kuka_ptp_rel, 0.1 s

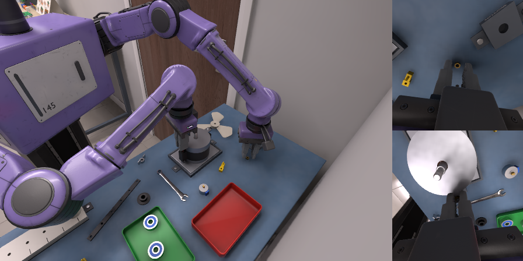R joints 70 3 110 87 17 136 150, 440 78 99, 0 0 -100, 84 -55 -1, 9. L joints 115 -5 2 60 17 -63 133, 633 194 26, 0 0 -100, 94 35 0, 21. Torso joints 717. Base. Camera 646 -289 544, -29 67 -68, 91 41 1

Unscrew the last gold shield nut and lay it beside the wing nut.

R: PTP_REL {A1 1.24, A2 0.65, A3 -1.28, A4 0.42, A5 2.92, A6 -2.44, A7 -10.01}
R: GRIP(0.1)
L: PTP_REL {A1 2.87, A2 3.55, A3 2.25, A4 3.01, A5 -4.25, A6 -0.54, A7 -10.81}
